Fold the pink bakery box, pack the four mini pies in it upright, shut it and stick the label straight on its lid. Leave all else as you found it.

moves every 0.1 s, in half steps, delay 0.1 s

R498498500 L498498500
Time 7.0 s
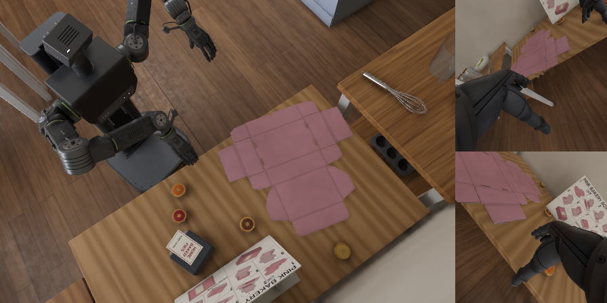C568 R434812374500600500576500435081t513490603i518589604m503590605r489590602l476588586e365736342 L449780467500600500424500564081t513510603i518411604m503411605r489410602l476412586e391749544

R498494500 L498494500
R498484500e500486500 L496484499e500486500
R498470500e500472500 L496470499e500472500
R498454500e500458500 L496454501e500458500
R496442499e498448500 L496442501e502450500
R496436499e498442500 L498436500e502446499
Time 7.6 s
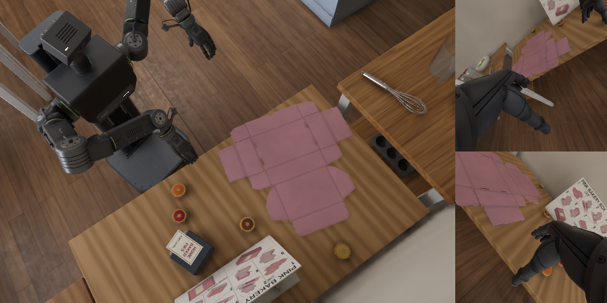C568 R434807374500600500576500435081t513490603i518589604m503590605r489590602l476588586e365730342 L449775467500600500424500564081t513510603i518411604m503411605r489410602l476412586e391743544

R496438499e498444500 L498438500e502444499
R498444500e500446500 L498444500e502446500
R498448500e502448500 L498446500e500446500
R498448501e502448500 L496446499e500448500
R498448501e502448500 L496446499e500448500
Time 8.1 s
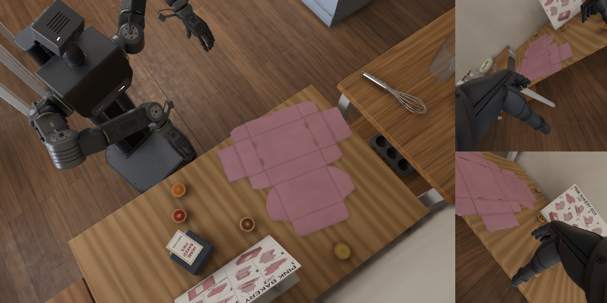C568 R434794374500600500576500436081t513490603i518589604m503590605r489590602l476588586e364718342 L449762467500600500424500564081t513510603i518411604m503410605r489410602l476412586e391731544

R496446501e500448500 L496446499e502448500
R496448499e500448500 L498448500e500448500
R496448499e500450500 L498450500e500450500
R498450500e500452500 L498450500e500450500
R498450500e502452500 L496450499e500452500
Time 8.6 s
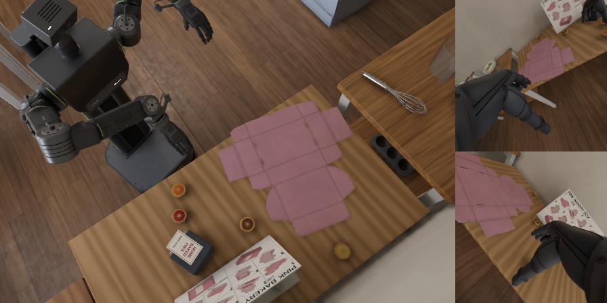C568 R434783374500600500576500435081t513490603i518589604m503590605r489590602l476588586e364707342 L449751467500600500424500564081t513510603i518411604m503411605r489410602l476412586e392720544

R498456500e504454501 L496456499e500452500
R496468499e506460499 L496466499e498458501
hold
hold
hold
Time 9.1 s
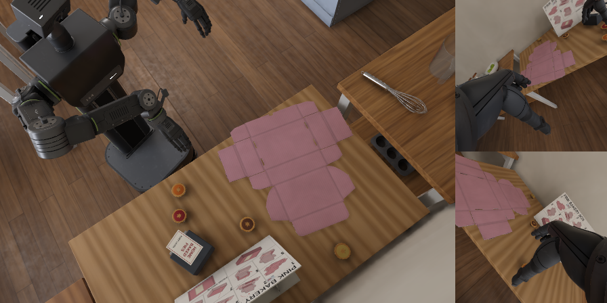C568 R434776374500600500576500435081t513490603i518589604m503590605r489590602l476588586e365700342 L449744467500600500424500565081t513510603i518411604m503410605r489410602l476412586e391713544

R498496500
hold
hold
hold
B501502499
B502507497
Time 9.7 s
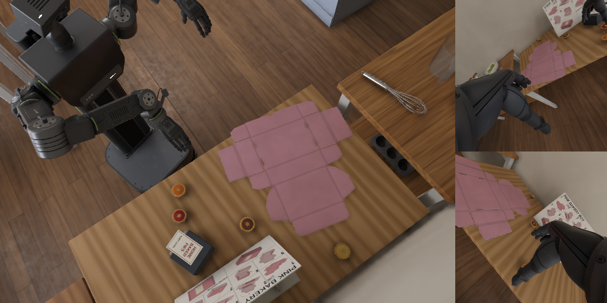C568 R434776374500600500576500435081t513490603i518589604m503590605r489590602l476588586e365700342 L449744467500600500424500564081t513510603i518411604m503411605r489410602l476412586e392713544

B504515494
B506523491
B508530488
B510536485
B512542482
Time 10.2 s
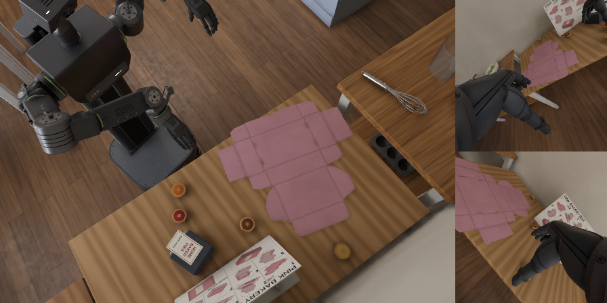C568 R441776377500600500574500433081t513490603i518589604m503590605r489590602l476588586e372700349 L459744470500600500426500567081t513510603i518411604m503410605r489410602l476412586e406713550

B514548480
B515553478
B516557476
B517560475
B518563474
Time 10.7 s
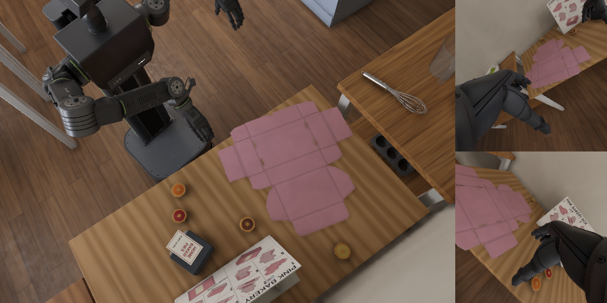C568 R459776384500600500569500428081t513490603i518589604m503590605r489590602l476588586e389700362 L484744475500600500431500572081t513510603i518411604m503411605r489410602l476412586e439713559

B519564473
B519565473
B518564474
B518563474
R496498501 B518560475
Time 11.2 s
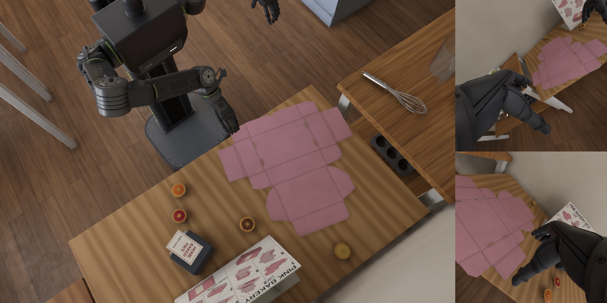C568 R483776391499600500562500421081t513490603i518589604m503590605r489590602l476588586e410700376 L517744480500600500438500579081t513510603i518411604m503411605r489410602l476412586e479713568

B517557476
L496498499 B515553478
B513549479
B512543482
B511537485
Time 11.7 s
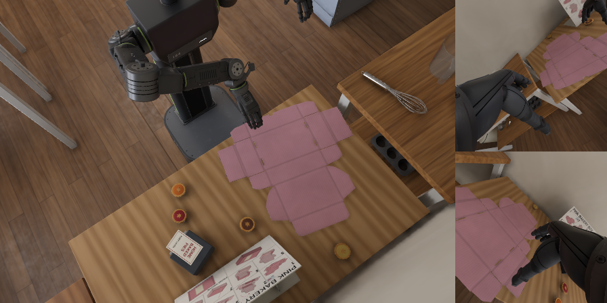C568 R503776396499600500555500416081t513490603i518589604m503590605r489590602l476588586e428700385 L544744481500600500445500584081t513510603i518411604m503410605r489410602l476412586e512713571

B509531488
B506524490
B504516493
B502508496
hold
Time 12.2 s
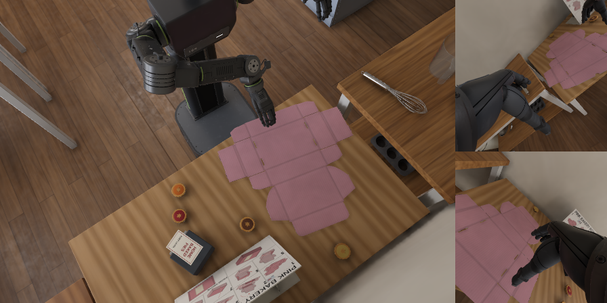C568 R512776397499600500552500414081t513490603i518589604m503590605r489590602l476588586e436700389 L556744481499600500448500586081t513510603i518411604m503410605r489410602l476412586e526713572

hold
hold
hold
hold
R499500504502500499500
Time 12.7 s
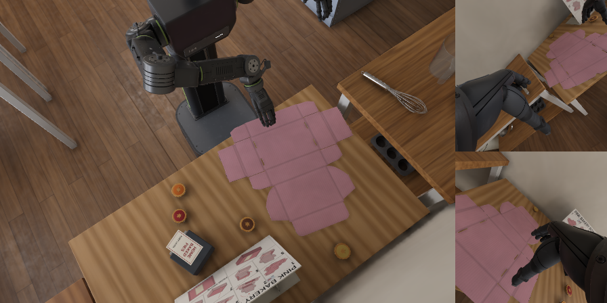C568 R512776397500600500552500414081t513490603i518589604m503590605r489590602l476588586e436700389 L556744480500600500448500586081t513510603i518411604m503411605r489410602l476412586e526713572

R497504514511504496500
R499512533530510493500e494512490
R503518558552520487500e491520484
R507520584578530483500e487530478
R516508608601542478500e480542471
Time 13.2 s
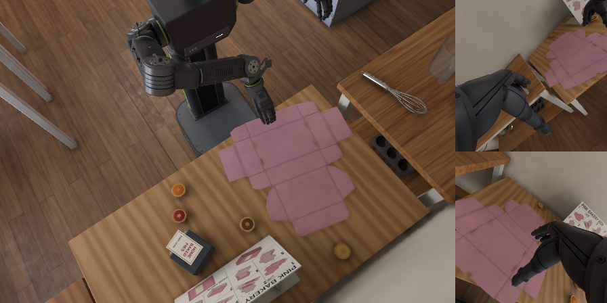C568 R513778404505598519546515412081t513490603i518589604m503590605r489590602l476588586e435703387 L556744480500600500448500586081t513510603i518411604m503410605r489410602l476412586e526713572

R525486623625556473500e471552465
R535452623648570474500e464566459
R547412607667586477500e457574457
R560374569685600483500e450582458
R568348509697612490500e443588460
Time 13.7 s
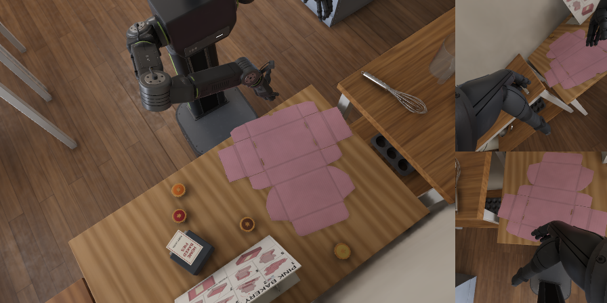C568 R522769431547538580519584449081t513490603i518589604m503590605r489590602l476588586e428716379 L556744480500600500448500586081t513510603i518411604m503410605r489410602l476412586e526713572

R566342435710620497500e438594465
R552362356720626506500
R529406287728628509500
R494470240729630512500e424604484
R455542225726630515500
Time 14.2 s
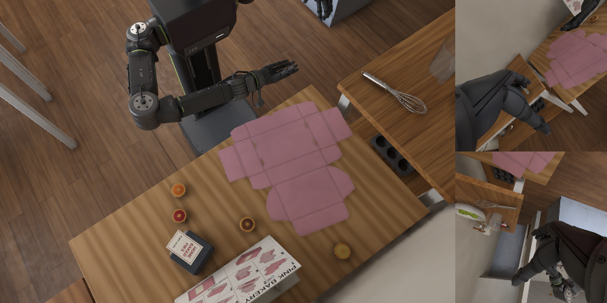C568 R535738406592462491532561572081t513490603i518589604m503590605r489590602l476588586e414734374 L556744480500600500448500586081t513510603i518411604m503411605r489410602l476412586e526713572

R414610240720630516500
R384662282709628517500
R363690339695628518500e441556507
R355698399678628520500e455534506
R357682453657626522500e472516504
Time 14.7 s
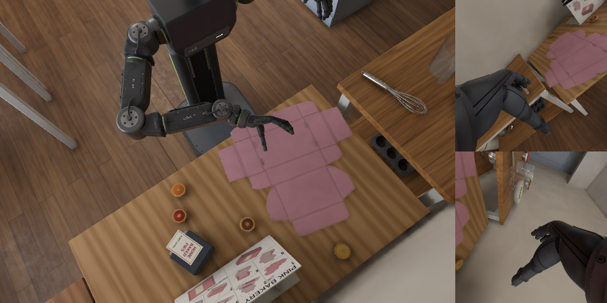C568 R514768356538559428592467522081t513490603i518589604m503590605r489590602l476588586e400748375 L556744480500600500448500586081t513510603i518411604m503410605r489410602l476412586e526713572

R369654490630620524500e489506502
R386620515603608524500e498498500
R404588525579592524500e502494499
R424560526557574521500e504494499
R444538522539554517500e504496499
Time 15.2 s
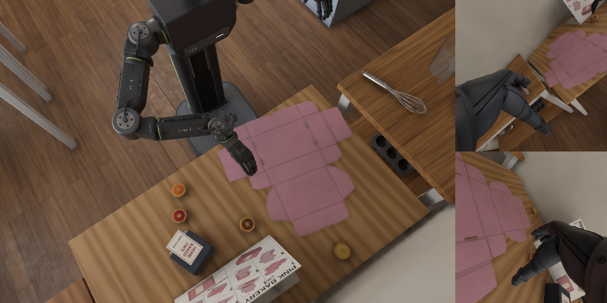C568 R487798357491599491573501432081t513490603i518589604m503590605r489590602l476588586e398749375 L556744480500600500448500586081t513510603i518411604m503411605r489410602l476412586e526713572

R464522514524534512500e504496499
hold
hold
hold
hold
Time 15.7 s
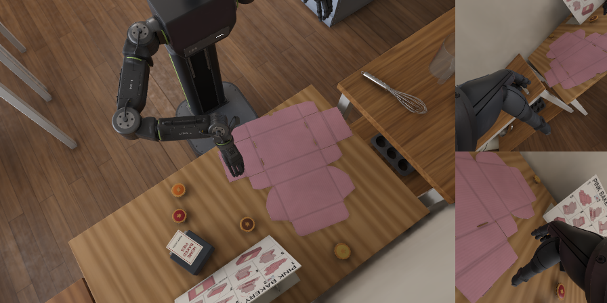C568 R481802360484598508558516420081t513490603i518589604m503590605r489590602l476588586e398748375 L556744480500600500448500586081t513510603i518411604m503411605r489410602l476412586e526713572

hold
hold
R498498501
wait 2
R502536492t500505501i500495501m500494500r500494500l500496502e513498499 L511526472502504500500t500495501i500505501m500506500r500506500l500504502
R508574481t500511501i500489501m500489500r500489500l500492504e522514501 L524554442504510499500t500489501i500511501m500511500r500511500l500508504
R515604473500500502500t500511501i500487501m500488500r500488500l500492504e534530504 L533576417504512499500t500489501i500513501m500512500r500512500l500508504
R517606471t500512500i500488500m500488500r500488500 L538582408504514499500t500488500i500511500m500512500r500512500l500506503
R510576482t500512500i500489500m500488500r500488500l501493503 L538582408504514499500t500489500i500511500m500512500r500512500l501508502
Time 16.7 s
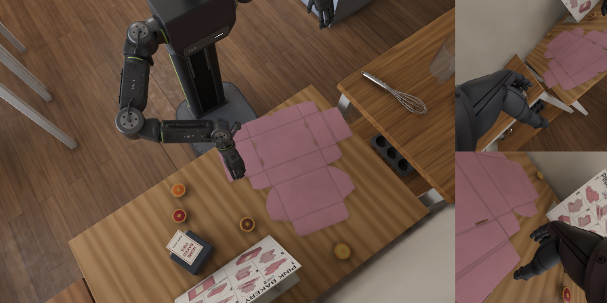C568 R483814356483598508558516420065t513500605i518577606m503578605r490578602l476580590e403752375 L560753471500600503453497588065t513500605i518423606m503422605r490422602l476420590e540712563

R504538493t500511500i500490500m500489500r500489500l501491502 L535582412502514499500t500489500i500510500m500511500r500511500l501510502
Rt500511500i500495500m500497500r500494500l500490501 L534582413503514497500t500489500i500505500m500503500r500506500l500508501
Rt500501500i500499500m500499500r500499500l500499500 L535582412503514497500t500499500i500501500m500501500r500501500l500502500
Rt500503500i500497500m500498500r500499500l500497500 L536582408505514497500t500499500i500502500m500501500r500501500l500503500
Rt501517497i500489498m500493499 L536582408505512497500t501485497i500511498m500507499
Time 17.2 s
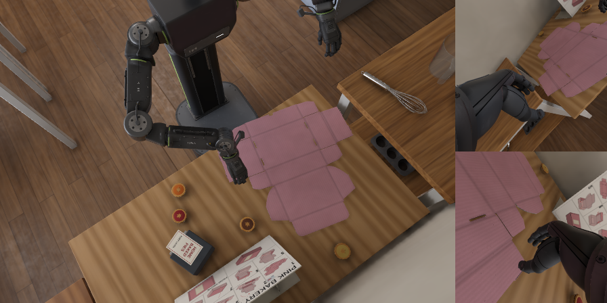C568 R484821355483598507558516420042t513513605i518567606m503568605r490567602l477571592e404754376 L568770452501600506462494592043t513487605i518433606m503432605r490433602l477430592e562728544

Rt500501500i500499500m500498500l500499500 L536582408505512497500t500499500i500501500m500502500l500502500
Rt500496500l500499500 L535582410503512497500i500498500
L535582410503514497500e521606400
L535582410505514497500e511594398
L536582408505514497500e505580397
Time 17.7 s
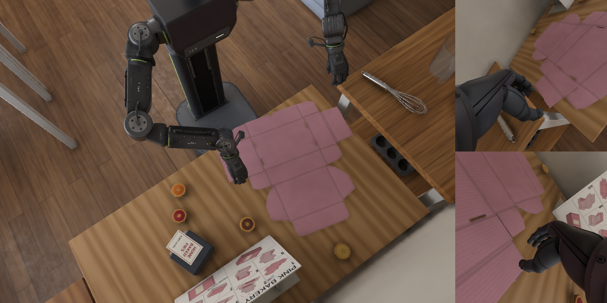C568 R484821355483598507558516420039t513514604i518565606m503566605r490566602l477568592e404754376 L576788432502599510471491595039t513486605i518435605m503434605r490434602l477432592e569753523

L536582408505514497500
L536582408503514497500
L535582410503514497500
L535582410505514497500
L537580410505514497500
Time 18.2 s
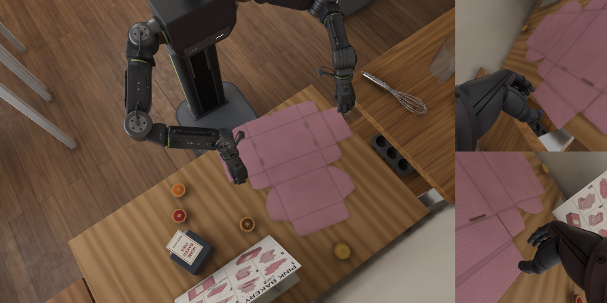C568 R484821355483598508558516420040t513513604i518565606m503566605r490566602l477568592e404754376 L584806413504599514481487597040t513487605i518435605m503434605r490434602l477432592e567766501

L538580408505514497500
L534576413503512497500
L522554439501508496500
L509528469
L502506490499502496500
